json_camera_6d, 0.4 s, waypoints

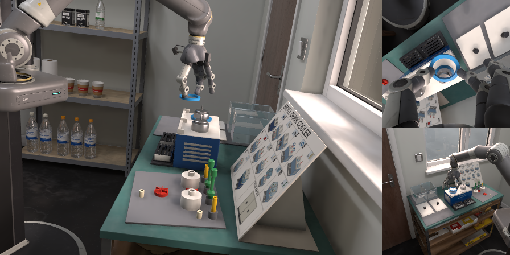R 1 -139 1363, -10 94 32, 60 -20 77, 53, tips 0 -40 176, 30 94 176, 0 36 178, -30 95 176. Base. Camera 507, 11 -95 -31
{"arm": {"position": [0.001, -0.139, 1.363], "rotation": [-0.793, -0.269, 0.547, 0.602, -0.204, 0.772], "gripper": 0.053, "thumb": [0.000, -0.040, 0.176], "index": [0.030, 0.094, 0.176], "middle": [0.000, 0.036, 0.178], "ring": [-0.030, 0.095, 0.176]}, "base": [0.000, 0.000, 0.000]}

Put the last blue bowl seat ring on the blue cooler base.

{"arm": {"position": [0.036, -0.094, 1.233], "rotation": [-0.736, -0.286, 0.613, 0.669, -0.174, 0.722], "gripper": 0.037, "thumb": [0.000, -0.033, 0.174], "index": [0.030, 0.094, 0.176], "middle": [0.000, 0.024, 0.175], "ring": [-0.030, 0.094, 0.176]}, "base": [0.000, 0.000, 0.000]}
